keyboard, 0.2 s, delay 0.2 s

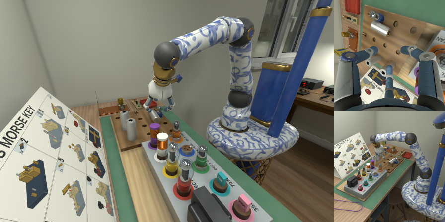R -36 258 582, -15 85 51, 17 53 -83, 59, tips 0 -37 146, 32 19 147, -33 19 146. Base. Camera 434, 1 44 90, 100 -1 0

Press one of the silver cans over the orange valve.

> a4 f23 w35 i6 q2 j2
